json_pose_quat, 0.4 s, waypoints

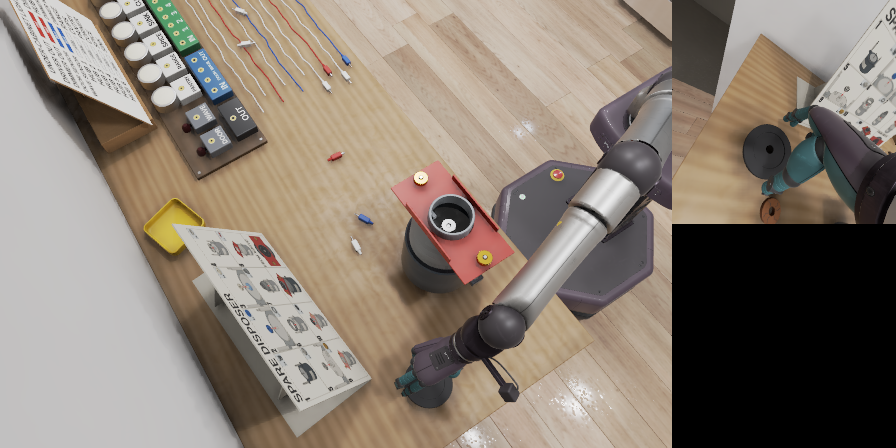R 813 183 58, -1 0 -100, 98 -20 -1, 96, tips 15 -12 123, 24 106 124, 6 106 125, -10 40 66, -21 39 60. Base. Camera 1023 260 1207, -18 -37 -91, -85 53 -5
{"arm": {"position": [0.813, 0.183, 0.058], "rotation": [0.002, -0.775, -0.631, 0.003], "gripper": 0.096, "thumb": [0.015, -0.012, 0.123], "index": [0.024, 0.106, 0.124], "middle": [0.006, 0.106, 0.125], "ring": [-0.010, 0.040, 0.066], "little": [-0.021, 0.039, 0.060]}, "base": [0.000, 0.000, 0.000]}

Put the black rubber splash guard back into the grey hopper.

{"arm": {"position": [0.815, 0.185, 0.022], "rotation": [-0.001, -0.772, -0.635, -0.001], "little": [-0.022, 0.039, 0.060]}}
